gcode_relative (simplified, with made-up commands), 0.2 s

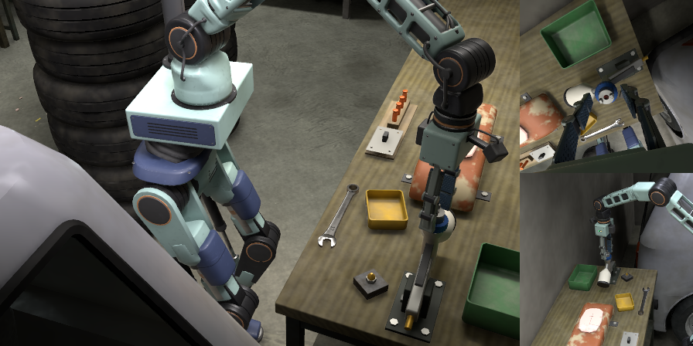R 559 -275 195, 0 -1 -100, -36 -93 1, 60. Base. Camera 495 -1119 899, -23 76 -61, 96 26 -4

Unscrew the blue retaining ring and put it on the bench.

G91 G1 X0.5 Y-0.1 Z-8.4
